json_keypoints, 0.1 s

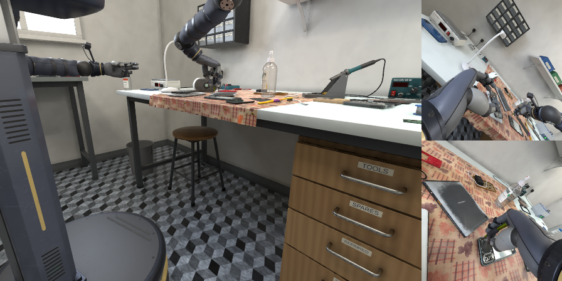R 585 -164 819, 11 -12 -99, 69 -70 16, 2, tips 13 38 124, 24 57 126, 7 53 125, -10 43 57, -22 41 52. L 471 229 904, 29 -96 0, -96 -29 0, 35, tips 15 -22 124, 24 -72 125, 6 -72 125, -10 -40 66, -22 -39 59. Base. Camera -283 -670 856, 82 49 -29, 52 -86 0
{"right": {"points": [571.2, -149.5, 937.8, 576.9, -156.1, 817.6, 592.5, -171.8, 821.3], "thumb": [13.4, 37.8, 123.9], "index": [24.2, 57.4, 126.3], "middle": [6.6, 52.9, 124.9], "ring": [-9.9, 42.8, 57.4], "little": [-21.9, 41.3, 52.3]}, "left": {"points": [435.9, 344.1, 904.2, 444.7, 221.3, 904.1, 497.2, 237.4, 904.2], "thumb": [15.4, -22.1, 124.1], "index": [23.6, -72.0, 125.2], "middle": [6.0, -71.9, 125.3], "ring": [-9.7, -39.9, 65.7], "little": [-21.6, -38.5, 59.3]}, "base": [0.0, 0.0, 0.000]}

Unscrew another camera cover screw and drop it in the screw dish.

{"right": {"points": [571.3, -149.7, 937.6, 577.8, -157.0, 817.6, 591.7, -171.1, 820.9], "thumb": [14.4, 42.8, 122.9], "index": [22.6, 50.6, 123.9], "middle": [6.6, 53.9, 124.9], "ring": [-10.1, 42.1, 57.1], "little": [-21.6, 42.1, 52.0]}, "left": {"points": [436.3, 344.0, 904.1, 445.2, 221.3, 904.0, 497.4, 237.2, 904.1], "thumb": [15.6, -22.1, 124.4], "index": [23.6, -71.5, 125.2], "middle": [6.0, -72.0, 125.3], "ring": [-9.8, -39.9, 65.7], "little": [-21.4, -39.0, 58.7]}, "base": [0.0, 0.0, 0.001]}
